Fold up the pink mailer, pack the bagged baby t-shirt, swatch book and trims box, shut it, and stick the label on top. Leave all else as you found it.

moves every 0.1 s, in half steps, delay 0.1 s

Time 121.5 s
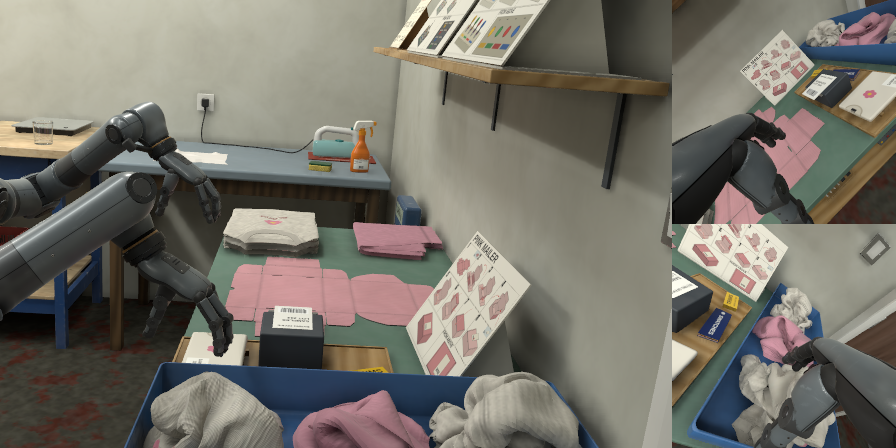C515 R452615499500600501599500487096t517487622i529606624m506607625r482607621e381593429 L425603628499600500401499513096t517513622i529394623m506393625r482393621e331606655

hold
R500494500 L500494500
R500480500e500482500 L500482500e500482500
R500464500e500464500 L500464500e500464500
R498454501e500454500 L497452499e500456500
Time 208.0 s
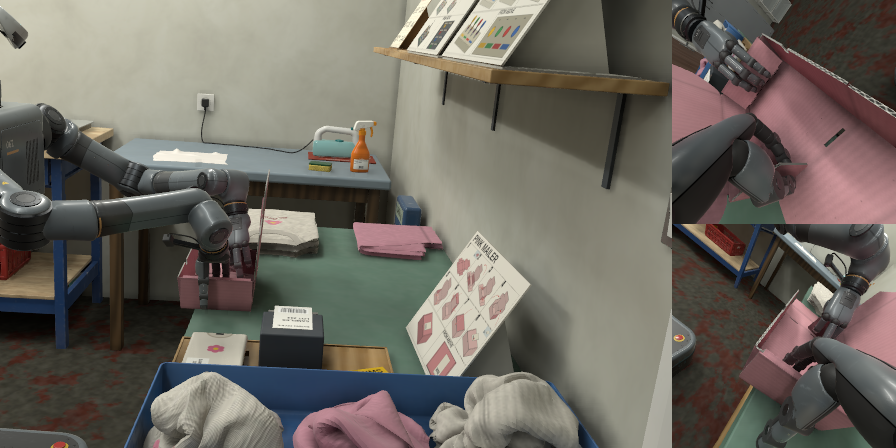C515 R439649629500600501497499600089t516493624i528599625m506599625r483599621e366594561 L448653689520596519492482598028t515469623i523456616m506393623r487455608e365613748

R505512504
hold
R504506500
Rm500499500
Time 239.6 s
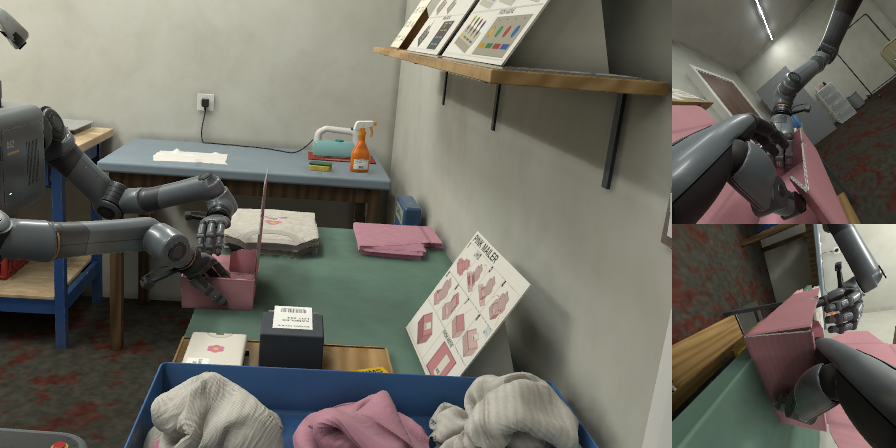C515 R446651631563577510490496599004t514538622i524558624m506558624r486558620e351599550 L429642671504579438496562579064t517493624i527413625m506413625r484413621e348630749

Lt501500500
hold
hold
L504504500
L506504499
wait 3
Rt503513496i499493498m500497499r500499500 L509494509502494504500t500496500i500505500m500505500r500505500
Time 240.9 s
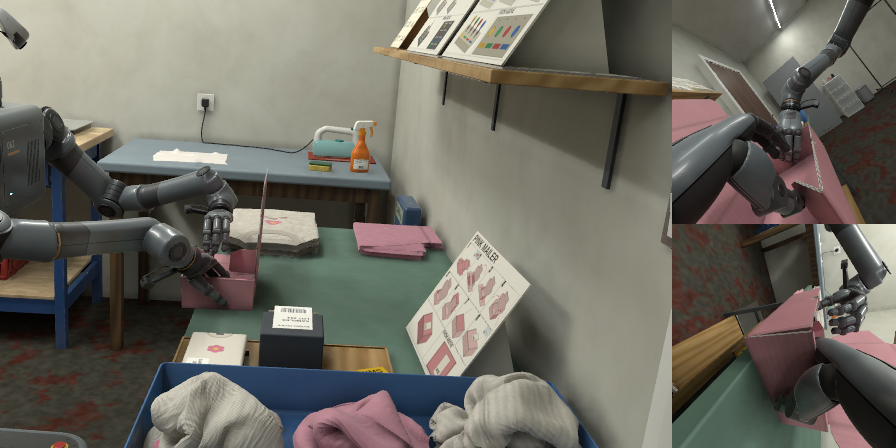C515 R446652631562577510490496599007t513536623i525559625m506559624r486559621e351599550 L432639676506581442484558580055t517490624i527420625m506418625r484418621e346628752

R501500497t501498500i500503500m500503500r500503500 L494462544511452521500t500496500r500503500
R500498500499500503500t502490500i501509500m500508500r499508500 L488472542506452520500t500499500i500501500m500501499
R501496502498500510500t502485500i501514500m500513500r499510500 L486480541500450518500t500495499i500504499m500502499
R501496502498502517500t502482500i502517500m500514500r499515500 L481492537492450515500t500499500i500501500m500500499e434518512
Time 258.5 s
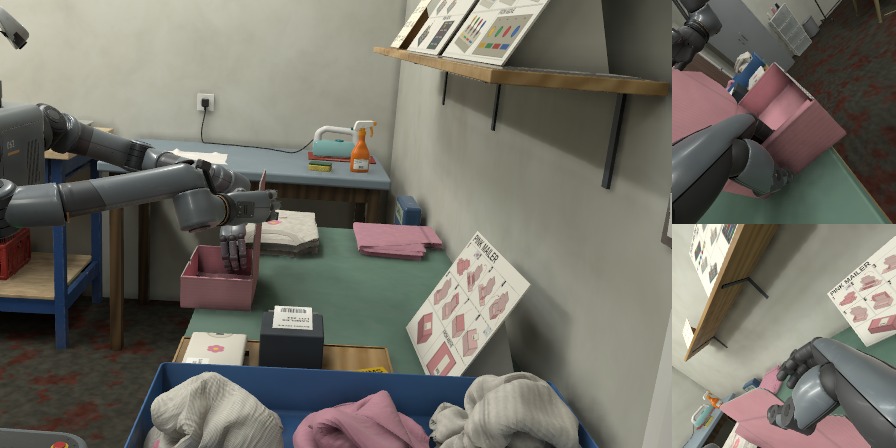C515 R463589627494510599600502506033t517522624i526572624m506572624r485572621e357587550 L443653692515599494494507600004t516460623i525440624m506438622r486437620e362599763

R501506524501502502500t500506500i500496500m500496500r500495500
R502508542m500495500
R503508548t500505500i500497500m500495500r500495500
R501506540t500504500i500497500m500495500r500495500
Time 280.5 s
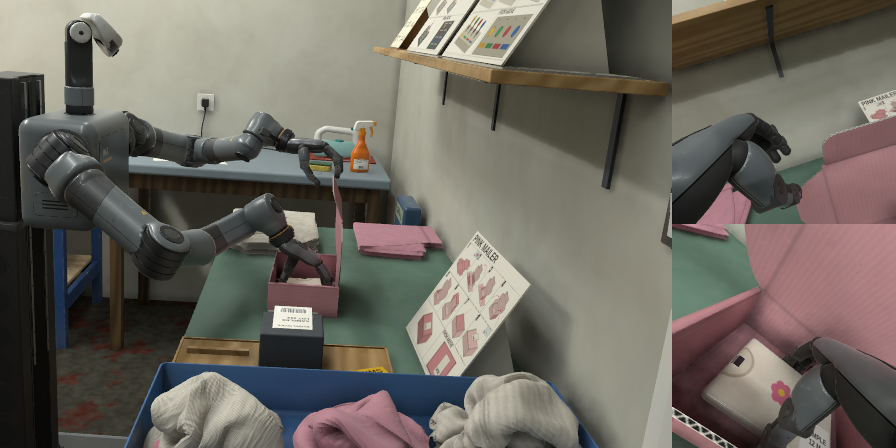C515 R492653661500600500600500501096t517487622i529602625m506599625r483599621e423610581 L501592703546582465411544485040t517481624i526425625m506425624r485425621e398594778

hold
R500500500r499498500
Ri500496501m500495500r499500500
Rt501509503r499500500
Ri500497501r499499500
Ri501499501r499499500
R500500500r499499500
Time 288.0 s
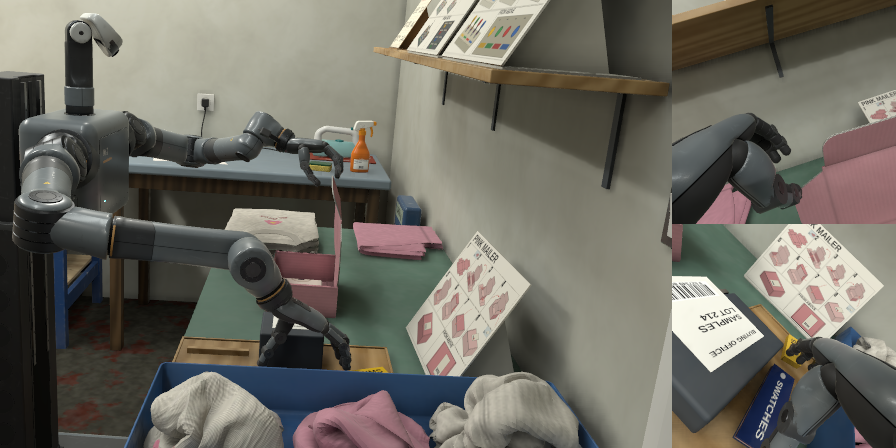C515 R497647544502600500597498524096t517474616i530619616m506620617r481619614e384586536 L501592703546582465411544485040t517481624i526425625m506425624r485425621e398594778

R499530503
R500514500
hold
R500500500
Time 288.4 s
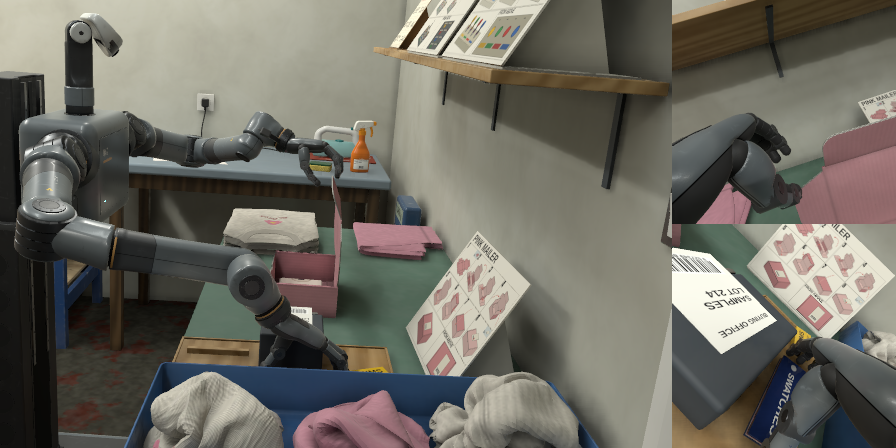C515 R497653544502600500597498523096t517474616i530619616m506620617r481619614e385590537 L501592703546582465411544485040t517481624i526425625m506425624r485425621e398594778

hold
Rt500503501i499495503m500497502r500497502
Rt500505501i499493504m500494503r501495503
Rt500505502i499494504m500494504r501495503
Rt500505502i499495503m500495503r500495503
Rt500504502i499494503m500495503r500496503
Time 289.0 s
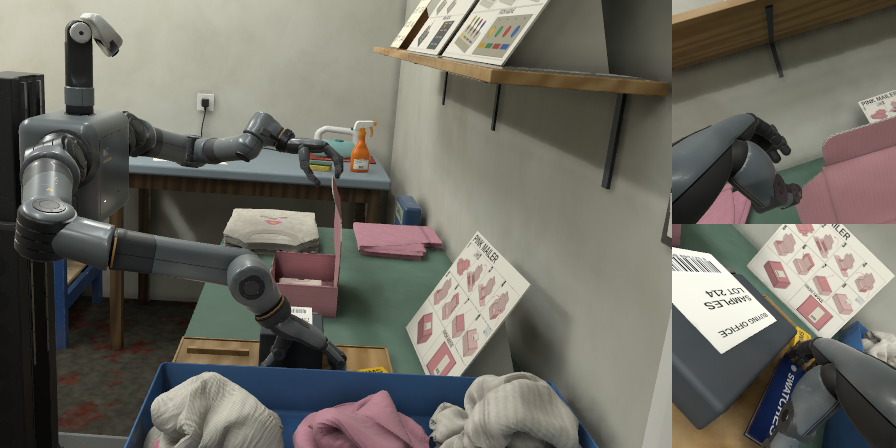C515 R497653544502600500597498523096t517478617i530613620m506615620r481615616e385590537 L501592703546582465411544485040t517481624i526425625m506425624r485425621e398594778

Ri500499501m500495503r500496503
Rt500497499m500495503r500495503
Ri500499500m500494502r501494502
Rt500502500i500496501m500498500r501493501
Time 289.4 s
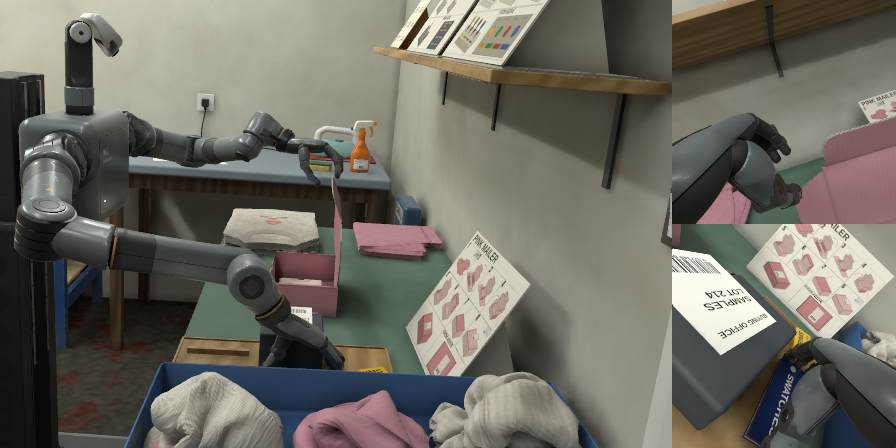C515 R497652544502600500597498523096t517480618i530612621m506610624r482609620e385590537 L501592703546582465411544485040t517481624i526425625m506425624r485425621e398594778

Rt500508503i499493503m500497500
Rt500512504i499492503m500496500
Rt500513504i499489504m500494501
hold
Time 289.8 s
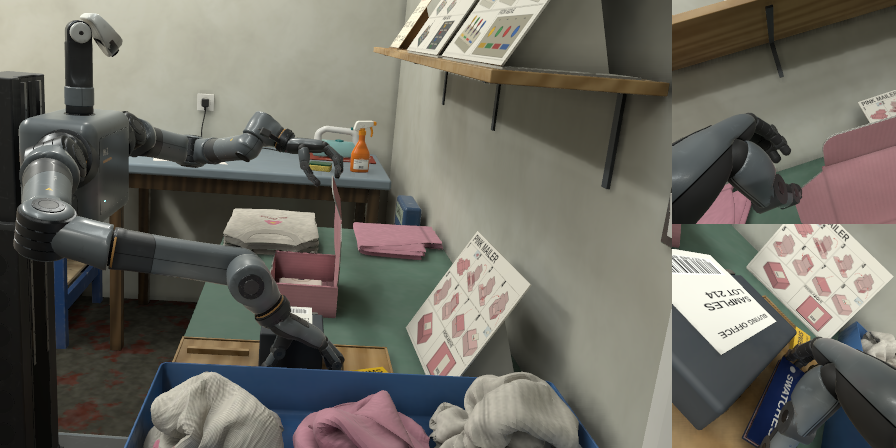C515 R497652544502600500597498523096t517482619i530610622m506609623r482603621e384590537 L501591703546582465411544485040t517481624i526425625m506425624r485425621e398594778

Ri499488504m500493501
Rt499509502i499487504
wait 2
R502490499
R502470499
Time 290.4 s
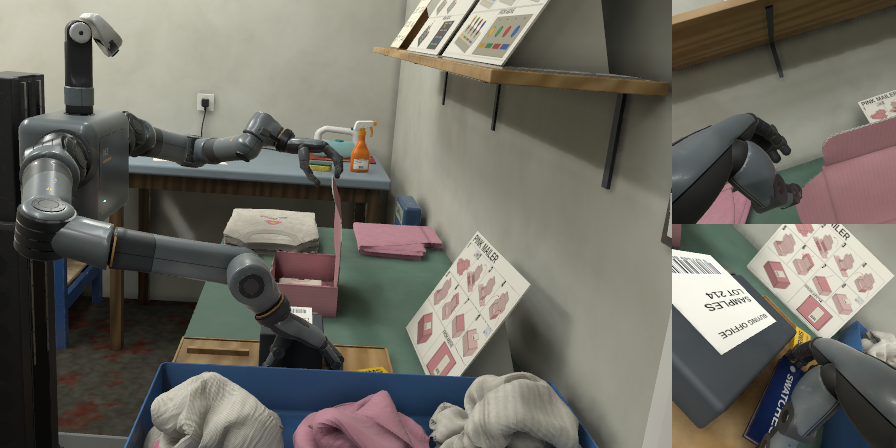C515 R497652544501600500597499523096t517483620i530610622m506610623r482603621e385590537 L501591703546582465411544485040t517481624i526425625m506425624r485425621e398594778

R503438501
R501412502
R498402505500498500500
R498404510500496500500e500456496
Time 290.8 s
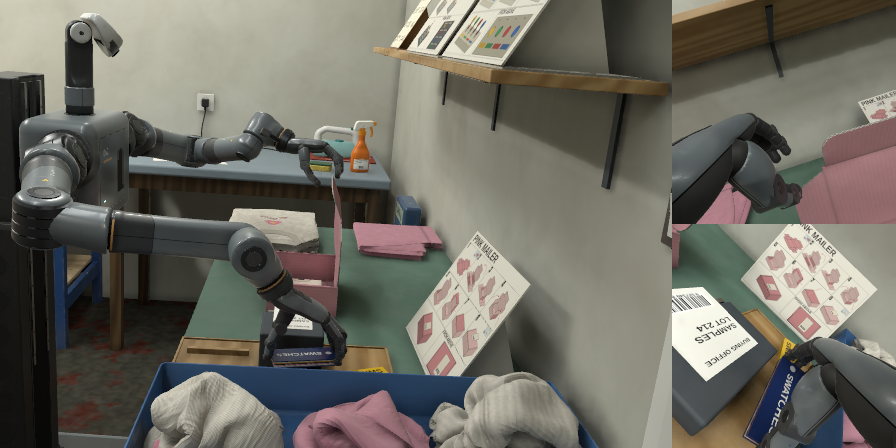C515 R497638545502600500597498523096t516483620i530610622m506610623r482603621e384585536 L501592703546582465411544485040t517481624i526425625m506425624r485425621e398594778

R495424530500490500500t500508502i499488504m500492502r500499500
R491452557500480500500
R488476581501472502500
R487492595501466502500
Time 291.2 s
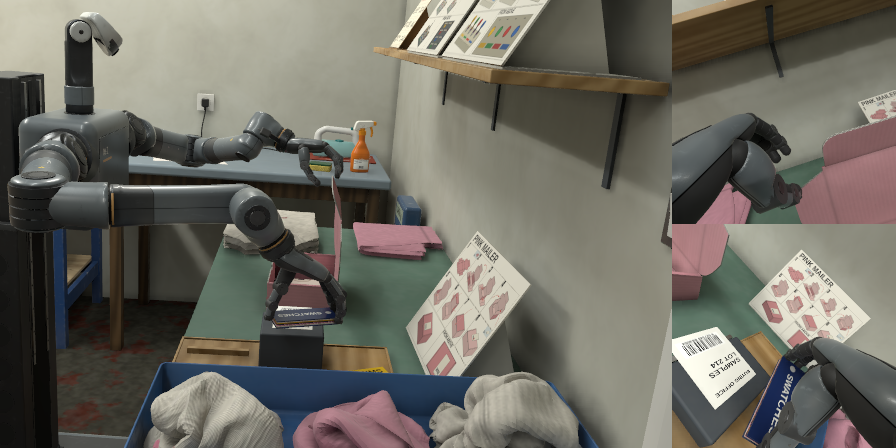C515 R495623554502600500594498534096t516483620i530610622m506610624r482602621e383578535 L501592703546582465411544485040t517481624i526425625m506425624r485425621e398594778

R486500602502464499500
R485500605502462499500
R484498606501462502500
R484500606501462502500
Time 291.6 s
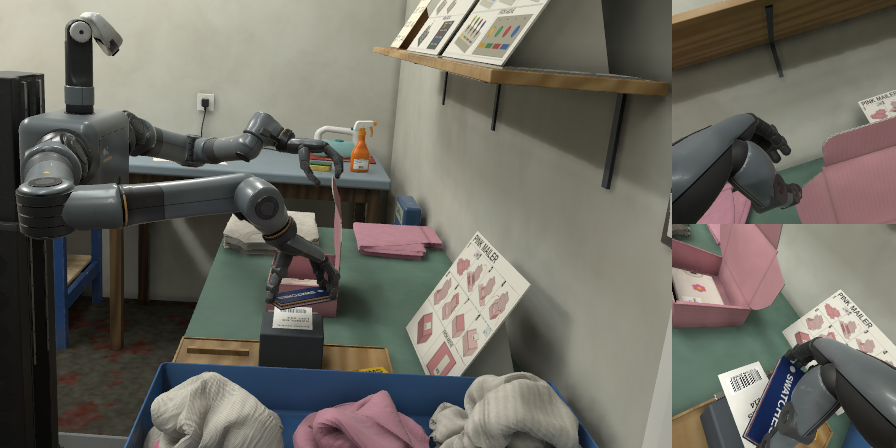C515 R492623576502600501581498559096t517483620i530610622m506610624r482602621e386580536 L501592703546582465411544485040t517481624i526425625m506425624r485425621e398594778

R484500603500464500500t500507501i499487504e535518515
R484502603500464500500e539516518
R485502605503464501500
R484502603503464501500
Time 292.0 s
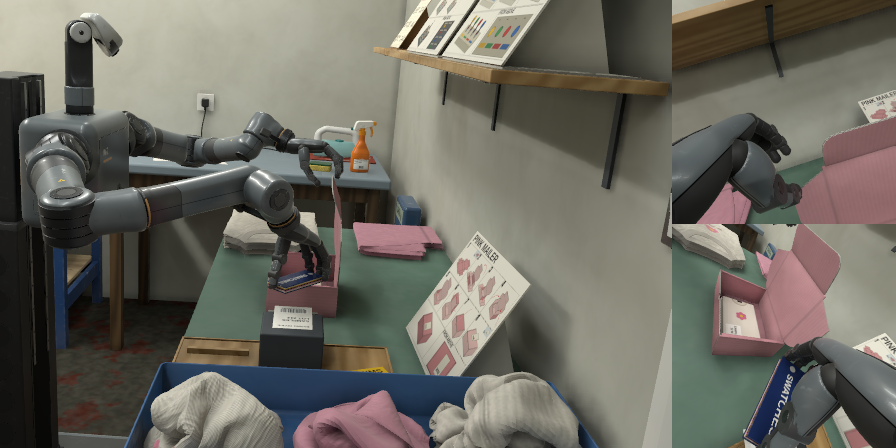C515 R489623597501600500564499577096t517482619i529610622m506609624r482602621e394585540 L501592703546582465411544485040t517481624i526425625m506425624r485425621e398594778

R484504606500464500500
R485504605500464500500
R484504603502464499500
R484504603502464499500
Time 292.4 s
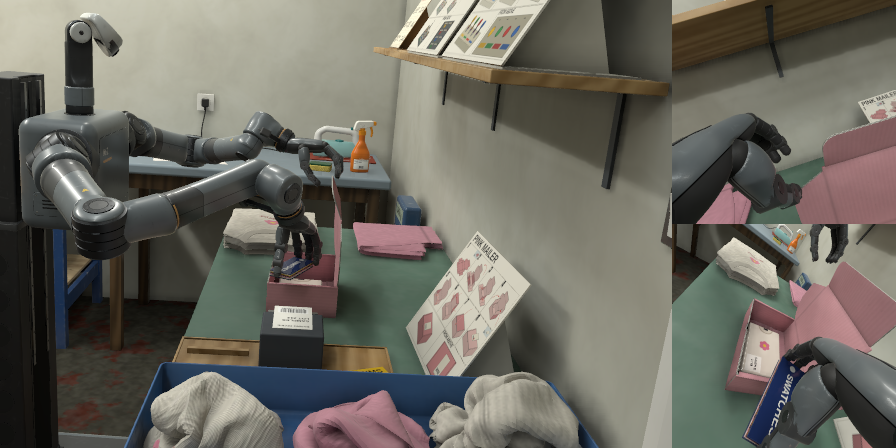C515 R485624623501600501537499593096t517482619i529609622m506609624r482602621e405591547 L501592703546582465411544485040t517481624i526425625m506425624r485425621e398594778

R484506603500462500500
R484506603500462500500
R486512593500468500500e547508554
R488518576500474500500
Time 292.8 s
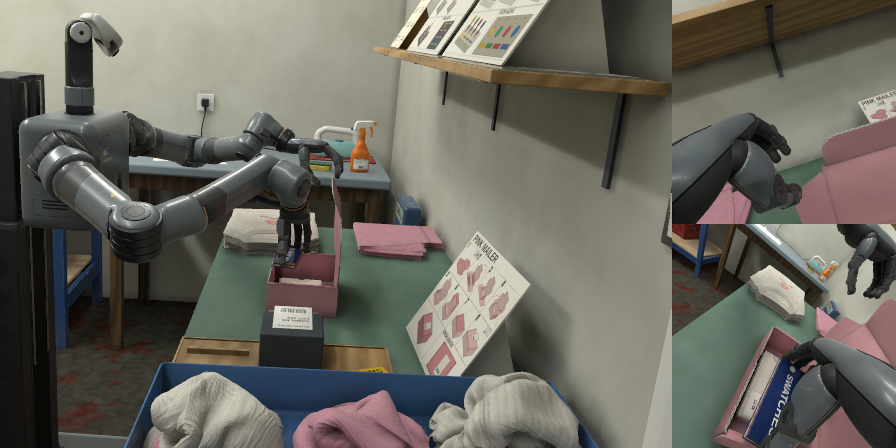C515 R482625643500600501512499599096t517482619i529609622m506609624r482602621e417595559 L501592703546582465411544485040t517481624i526425625m506425624r485425621e398594778

R491520548503484501500
R496518522503492501500
R498512505
hold
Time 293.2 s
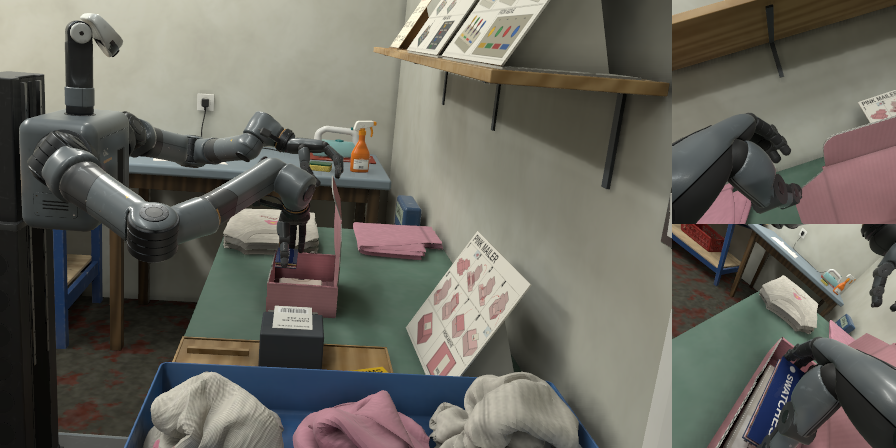C515 R480630655500600502498498600096t517482619i529609622m506609624r482602621e422597567 L501592703546582465411544485040t517481624i526425625m506425624r485425621e398594778

hold
R500498500
R500502500
R504514500
R511532499
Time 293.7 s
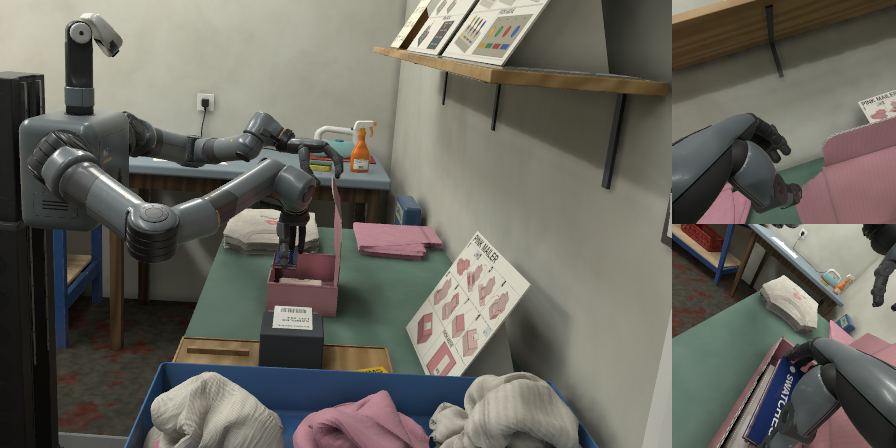C515 R480631655500600502498498600096t517482619i529609622m506609624r482602621e422597567 L501592703546582465411544485040t517481624i526425625m506425624r485425621e398594778

R516554501
R518568500
R512564501
R504554500499500498500
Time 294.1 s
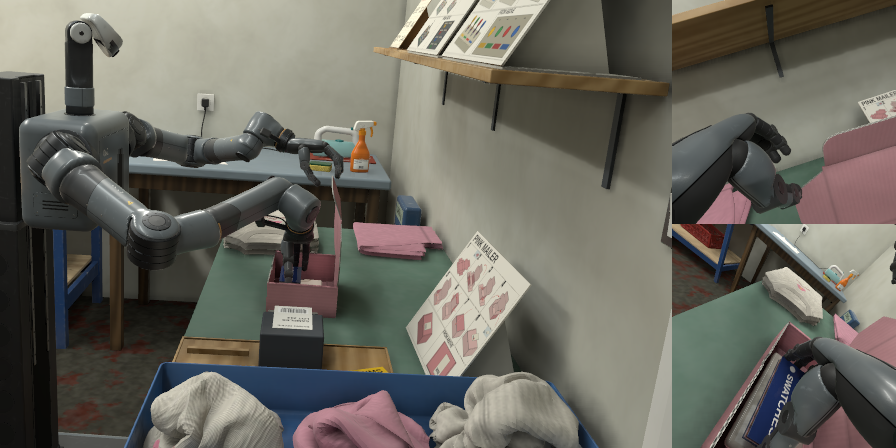C515 R483641655499600502498498600096t517482619i529609622m506609624r482602621e422601569 L501592703546582465411544485040t517481624i526425625m506425624r485425621e398594778

R500538500
R500522500
R500508500
hold
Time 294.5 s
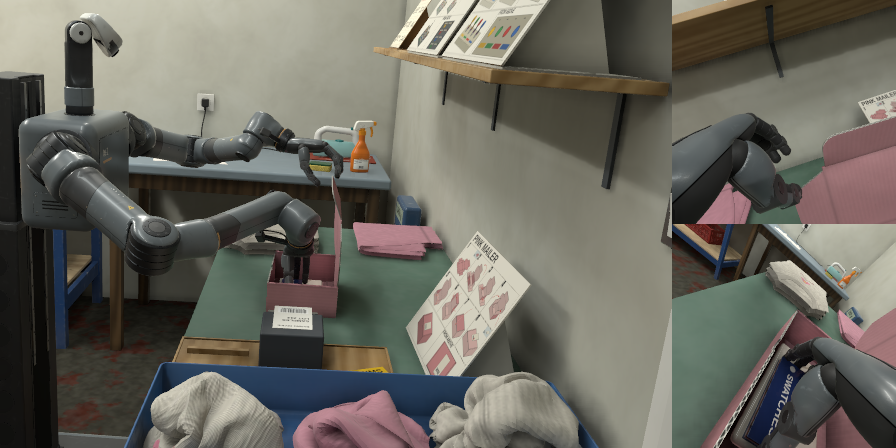C515 R484650655500600502498498600096t517482619i529609622m506609624r482602621e421605571 L501591703546582465411544485040t517481624i526425625m506425624r485425621e398594778

hold
Rt500506502i500491503m500494501r499500500
Rt500502500i500497501m500498500
Rt500499500i500501500m500501500
Rt500499499i500501499m500501499r500502500
Rt500498499i500501499m500502499r500503500
Rt500498499i500504498m500502499
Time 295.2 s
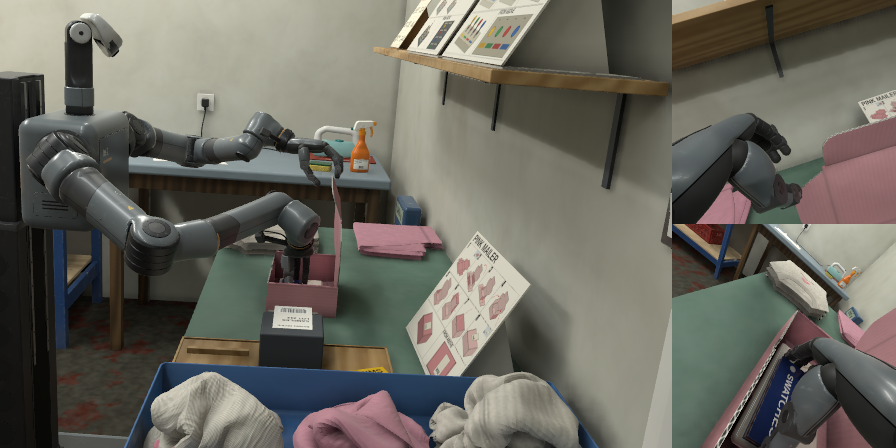C515 R484650655500600502499498600096t516480618i530612621m506611623r482603621e421605571 L501592703546582465411544485040t517481624i526425625m506425624r485425621e398594778

Rt500495498i501507495m500507496r499507498
Rt500495499i501507495r499510495
R500500500t501498499i501508494r499509495
Rt501501500i501506496r499507496
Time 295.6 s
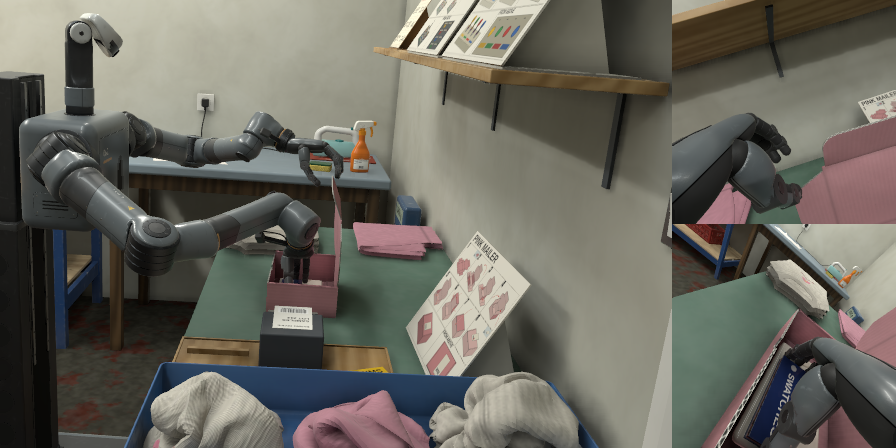C515 R484650655500600502499498600096t516476616i530615620m506616620r482610619e421605571 L501592703546582465411544485040t517481624i526425625m506425624r485425621e398594778

Ri500504497
hold
R500496500
R498480501
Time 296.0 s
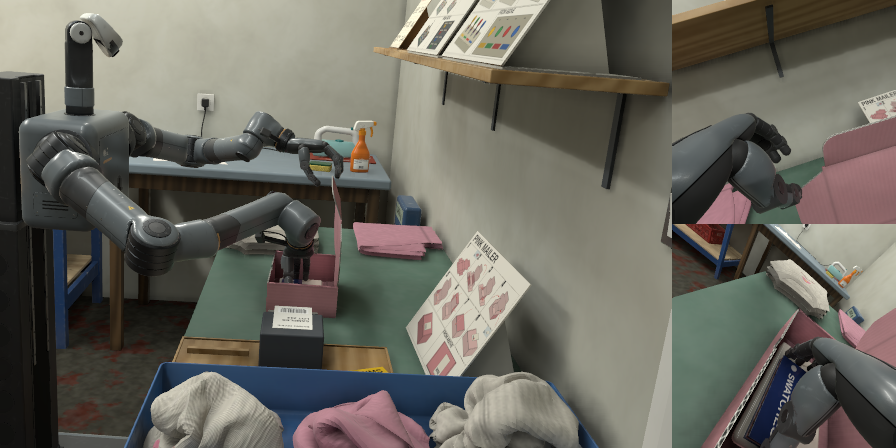C515 R484650655500600502499498600096t517477616i530616619m506618619r481617615e421605571 L501592703546582465411544485040t517481624i526425625m506425624r485425621e398594778

R497462499
R493440499
R490428498e507468487
R491438500
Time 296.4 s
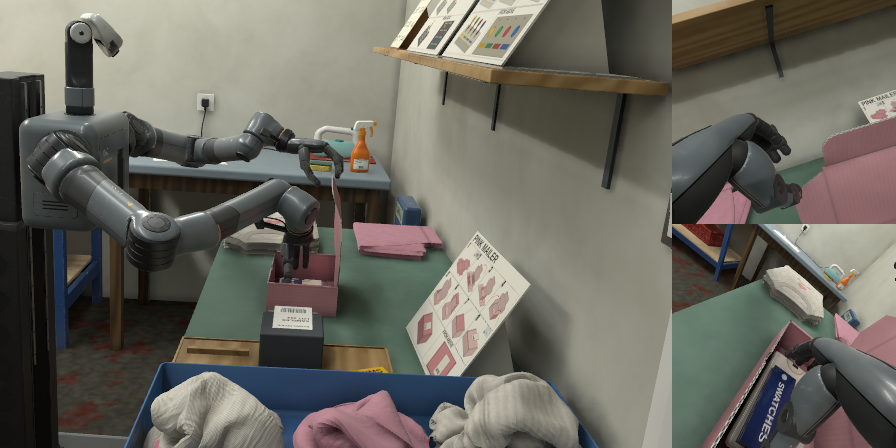C515 R483640655500600502498498600096t517477616i530616619m506618619r481617615e422602569 L501592703546582465411544485040t517481624i526425625m506425624r485425621e398594778

R491458500
R496480500
hold
hold
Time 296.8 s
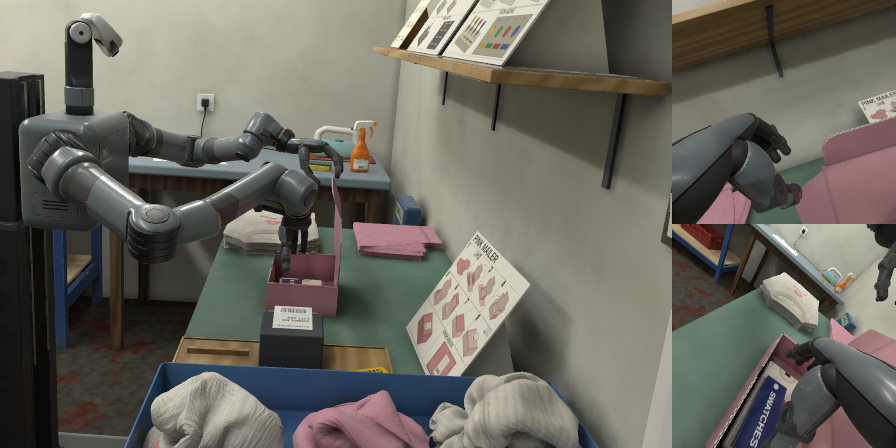C515 R481632655500600501498499600096t517477616i530616619m506618619r481617615e422598568 L501592703546582465411544485040t517481624i526425625m506425624r485425621e398594778

hold
hold
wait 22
R500490496t500506503i498486506m500493504r501495504
R500480487500504500500t500511506m500487506r501489506
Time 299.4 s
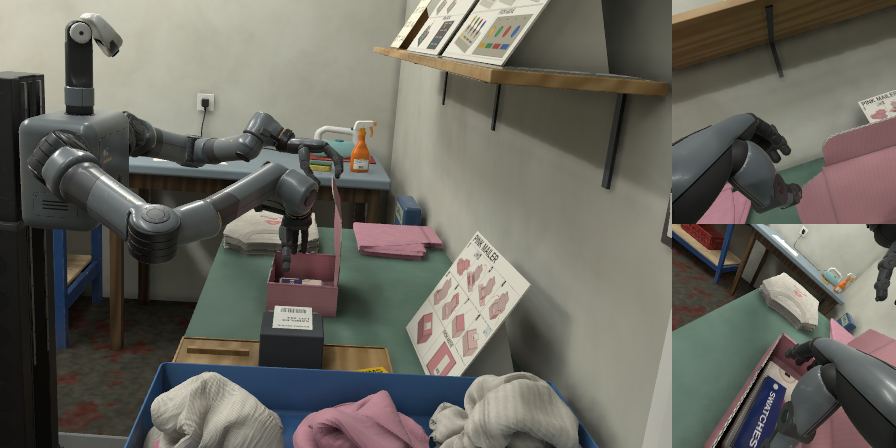C515 R481632655500600502498498600096t517477616i530616619m506618619r481617615e422598568 L501592703546582465411544485040t517481624i526425625m506425624r485425621e398594778

R504474464500510500500m500487505r501487505
R506476438500518500500t500504502i500495501m500489502r501488502
R508482417500524500500t500503501i500497500m500496500r500496501
R510490402501528502500t500504502m500497500r500496500
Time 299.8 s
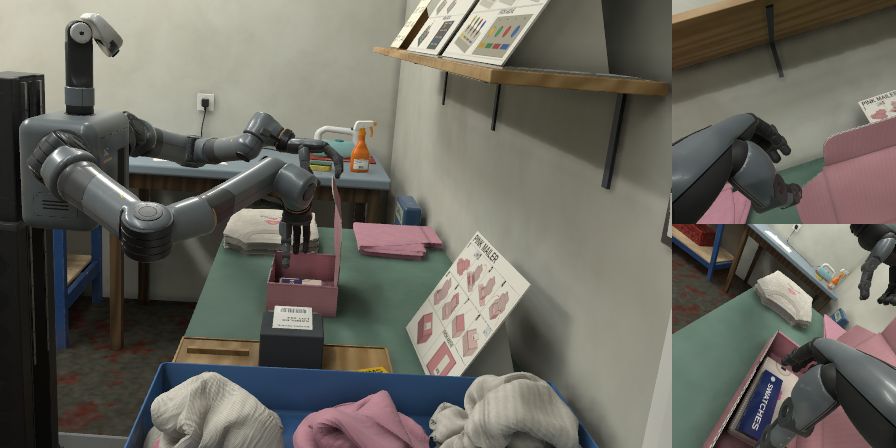C515 R482627647501600502506498600096t517487622i528601625m506603625r482603621e419596562 L501592703546582465411544485040t517481624i526425625m506425624r485425621e398594778

R511494397501530502500m500498500
R511494397500530500500e447478447
R511494397500530500500t500503501i501506498
R511494397500528500500t500507502i500504499m500499500
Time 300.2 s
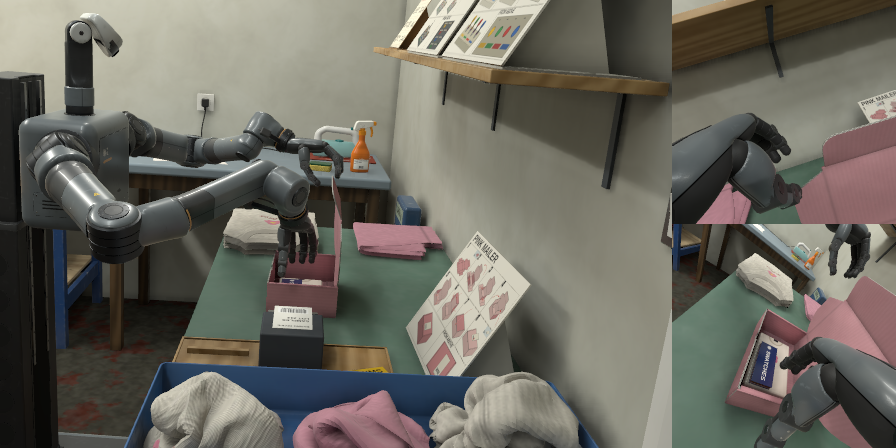C515 R485626625501600502528498596091t517490623i528595627m506600625r483599621e408592550 L501592703546582465411544485040t517481624i526425625m506425624r485425621e398594778

R514496398498528501500t499501500i501505498
R519496399498530501500t499504501i500502499m500498500
R532498406500530500500t500499499i500503498m500501500
R544502411499530498500m500501500
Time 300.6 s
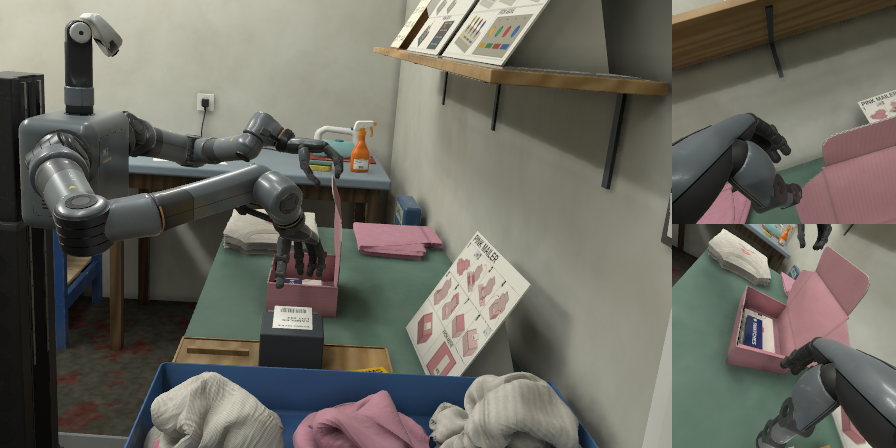C515 R488625602501600502549498587087t517494624i528596626m506599625r483599621e398588543 L501592703546582465411544485040t517481624i526425625m506425624r485425621e398594778

R556506418499528498500
R564508421500528500500t500499500
R568508423498530501500
R568508423497530499500e533498519
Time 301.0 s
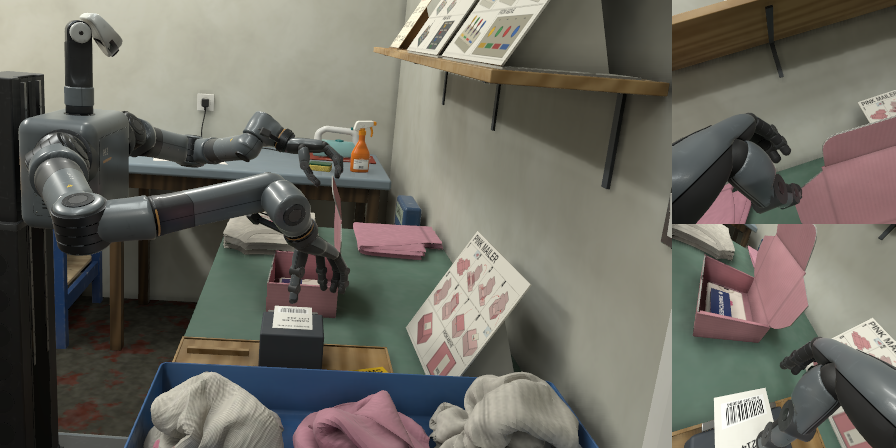C515 R500626583501600502567497574087t517494623i528596627m506600625r483599621e399588543 L501591703546582465411544485040t517481624i526425625m506425624r485425621e398594778

R568508423499530498500e536494522
R568506423499530498500
R566508424499530498500
R566512427499528498500
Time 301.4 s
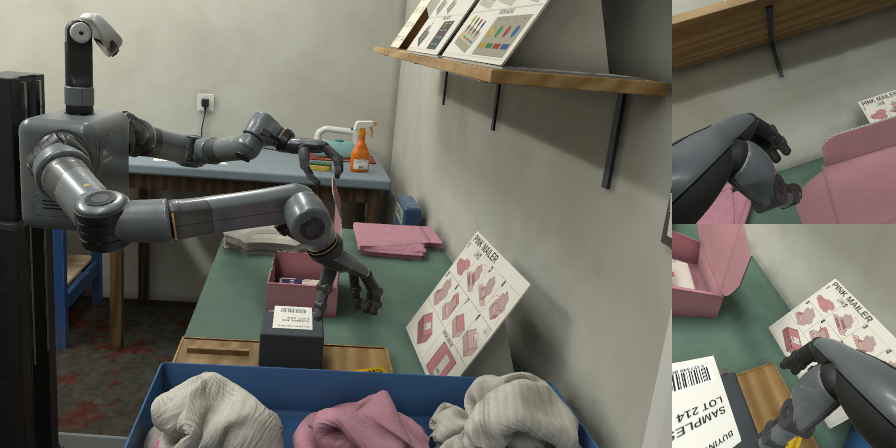C515 R515627566501600502582498557087t517494624i528596626m506600625r483599621e408588548 L501592703546582465411544485040t517481624i526425625m506425624r485425621e398594778

R554522440497522499500
R540532456497516499500
R524534476497510499500
R510528493
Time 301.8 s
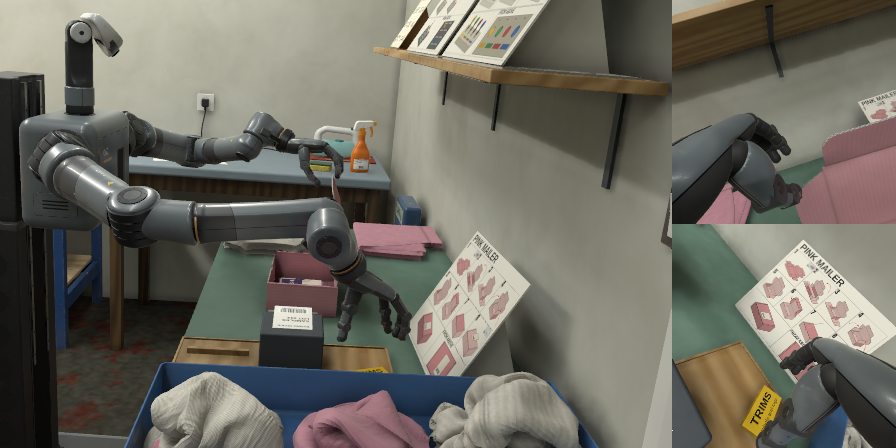C515 R527632553501600502591498542087t517494624i528596626m506600625r483599621e418587558 L501592703546582465411544485040t517481624i526425625m506425624r485425621e398594778

R504516498
R501506502499500498500
R501500502
hold
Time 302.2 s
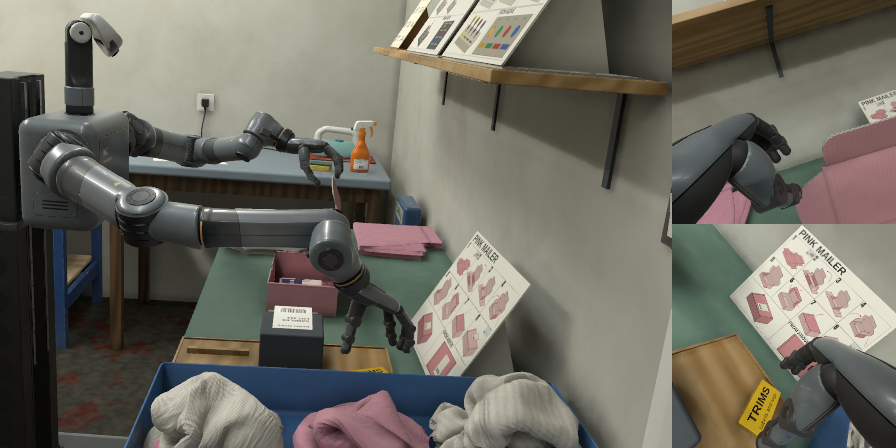C515 R528636551502600501592498540087t517494624i528596626m506600625r483599621e420588560 L501592703546582465411544485040t517481624i526425625m506425624r485425621e398594778

R500502500
R498518501
R498538501
R498556501500502500500
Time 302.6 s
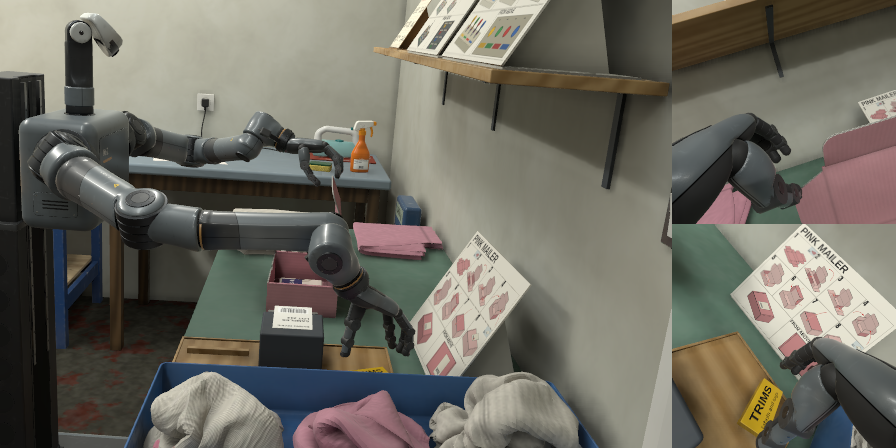C515 R528639551502600501592498540087t517494624i528596626m506600625r483599621e420589560 L501592703546582465411544485040t517481624i526425625m506425624r485425621e398594778

R500562500
R500548500
R498532501
R498514501
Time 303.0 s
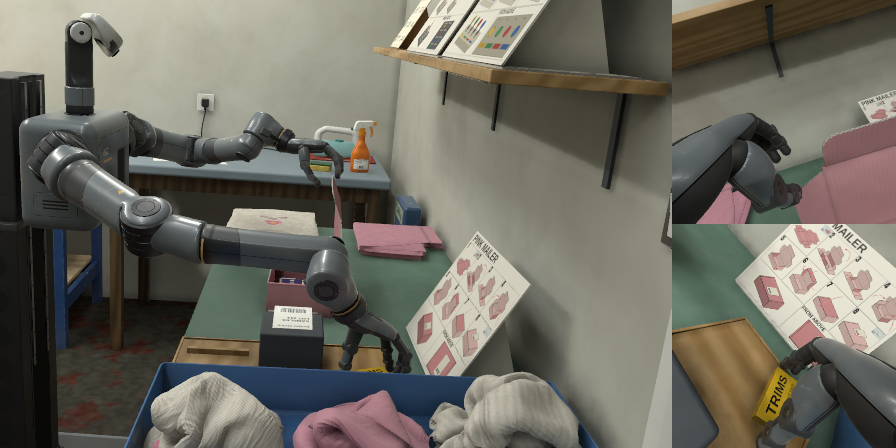C515 R528651551502600501592498539087t517494624i528596626m506600625r483599621e421593563 L501592703546582465411544485040t517481624i526425625m506425624r485425621e398594778

Ri500503499
Ri501505498
Ri501506497
Rt500503500i501506497m500497500r500497500
Rt500505500i500503498m500495500r501494500
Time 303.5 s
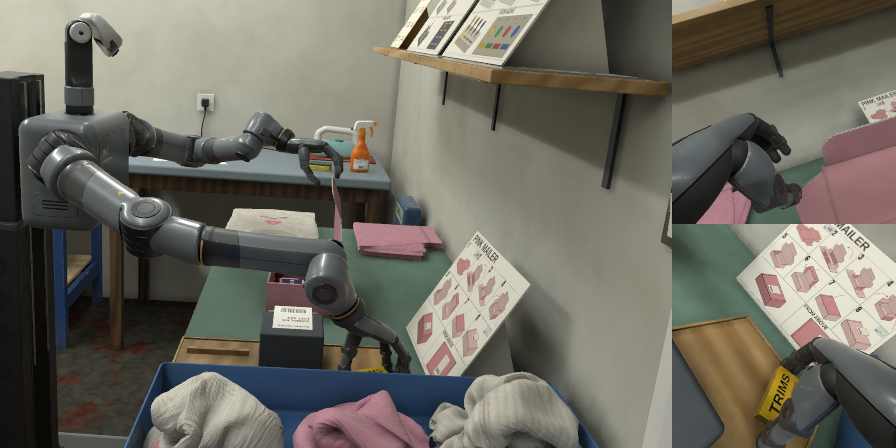C515 R528652552502600501592498539087t517494624i528596627m506600624r483599621e421594564 L501592703546582465411544485040t517481624i526425625m506425624r485425621e398594778

Ri500502498m500495500
Rt500504500m500499500r501494500
Rt500504500r501494500
Rt500504500i500498499r501494500
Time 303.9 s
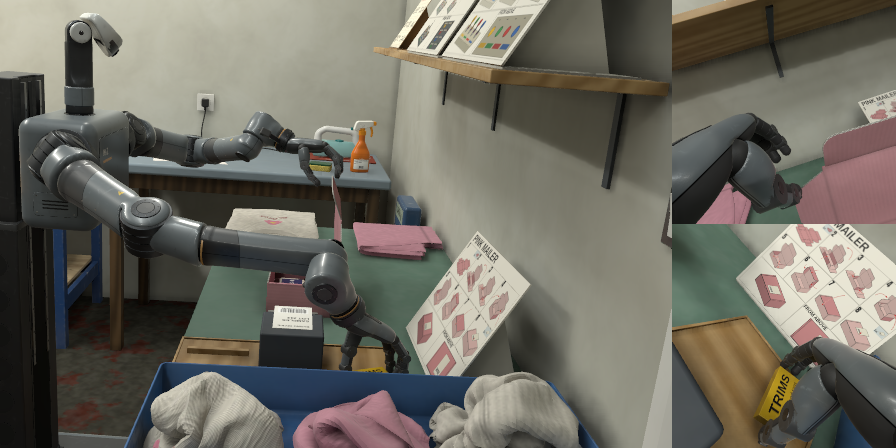C515 R528651552503600501592497539081t517500624i528596625m506598624r483593621e421594564 L501592703546582465411544485040t517481624i526425625m506425624r485425621e398594778

Rt500504500i500495500r501494500
Rt499504500i499494500r500495500
Ri499494500r500495500
Rt500499499i499493500r500495500
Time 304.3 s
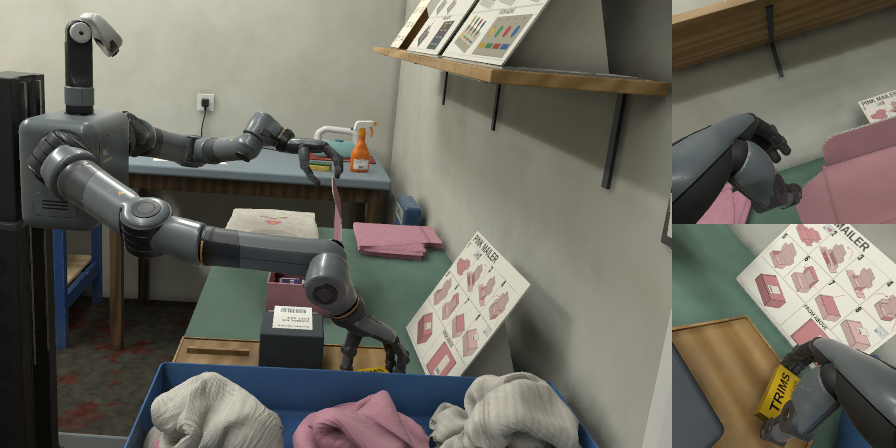C515 R528651552502600501592497539076t517504624i528594624m506598624r484584621e421594564 L501592703546582465411544485040t517481624i526425625m506425624r485425621e398594778

Rt500502500i500498500m500498500r500505500
Rt501508501i500497501m500497501
Rt501514501i500495501m500495501
Rt501514500i499492501
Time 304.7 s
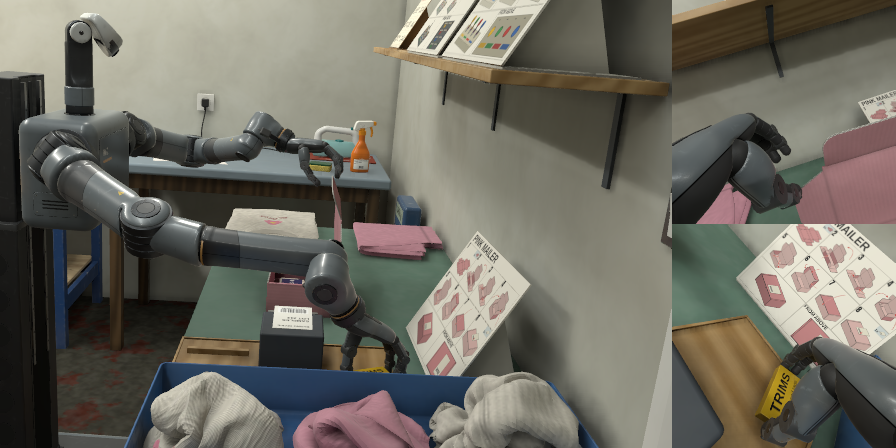C515 R528651552502600501592497539074t517505624i528592625m506598624r484587621e421594564 L501592703546582465411544485040t517481624i526425625m506425624r485425621e398594778

Rm500494500
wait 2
R500486500
R500466500
R502432499i499490500r500499500
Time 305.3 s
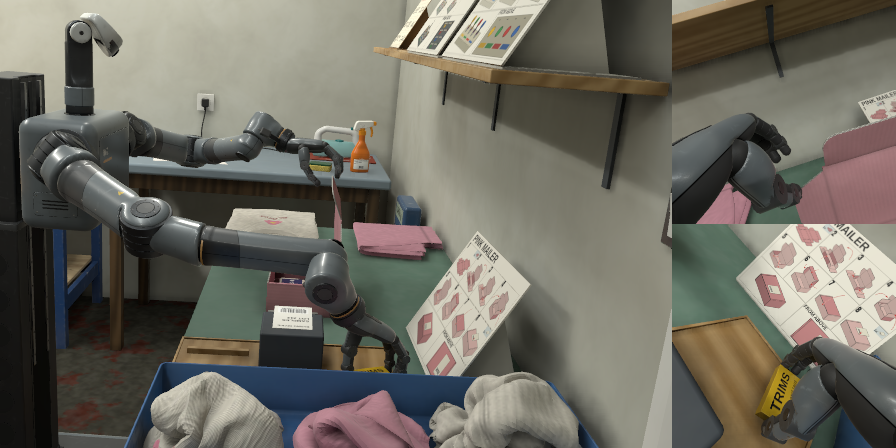C515 R528651552502600501592498539071t517507624i528592625m506596625r484588621e421594563 L501592703546582465411544485040t517481624i526425625m506425624r485425621e398594778

R498410501
R489408513500502500500e473470462
R476424528e461476453
R457454547500504500500
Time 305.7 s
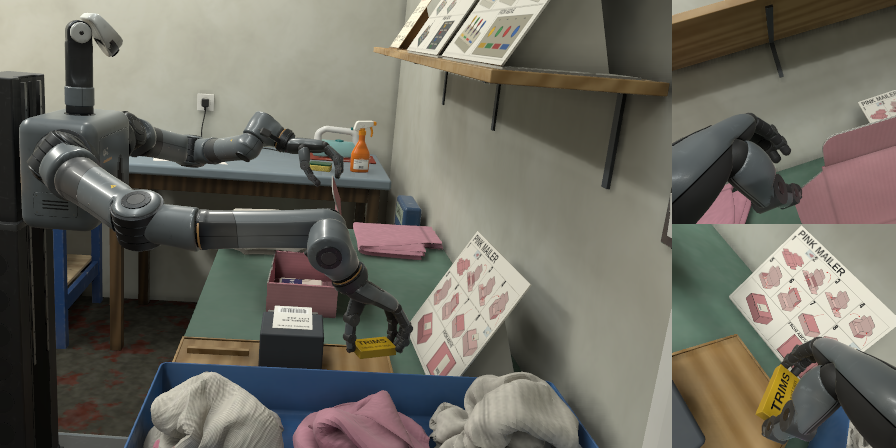C515 R527634553502600501592498539070t516507624i528592624m506594625r484588621e417588557 L501592703546582465411544485040t517481624i526425625m506425624r485425621e398594778

R441482567500508500500
R432496581502508499500
R429498585502508499500
R428500586503508501500
